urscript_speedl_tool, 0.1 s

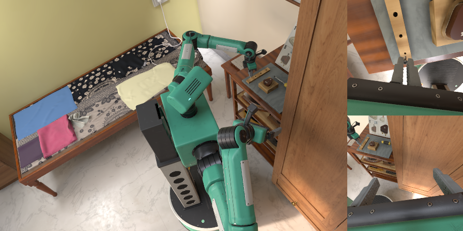R 134 842 537, 57 62 54, 77 -17 -61, 110. L 210 1302 1239, 0 100 0, 11 0 -99, 8. Base. Camera 1391, -18 78 59, 97 23 0

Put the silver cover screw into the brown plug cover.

speedl(in_tool([-0.001, -0.003, -0.004, 0.00, 0.00, 0.00]), a=5) # right
rq_move(0) # right
speedl(in_tool([0.086, 0.086, -0.105, 0.00, 0.00, 0.00]), a=5) # left
rq_move(254) # left
set_base([0.000, 0.000, 0.00])
